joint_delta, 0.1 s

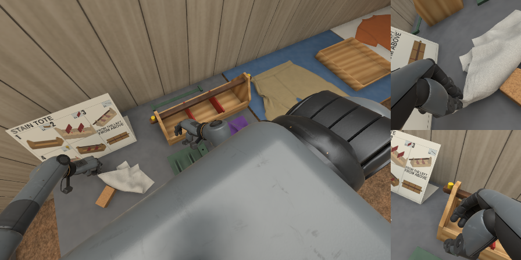R joints -17 61 -50 123 -28 -33 103, 358 -147 205, 10 40 -91, 99 -8 7, 32, tips 17 22 123, 26 71 124, 6 71 124, -13 40 66. L joints 29 42 -56 65 86 -46 -65, 508 266 52, -7 16 -98, -28 94 17, 0, tips 15 -42 123, 24 -50 125, 6 -49 124, -14 -43 56. Torso joints 913. Base. Head -36 64. Camera 100 -36 847, 35 -26 -90, -58 -81 0

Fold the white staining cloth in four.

R499500501500499501501501t500500500i500501500m500500500r500500500 L497497504488499512500501t508463479i498521490m500516489r500500500 B500500500
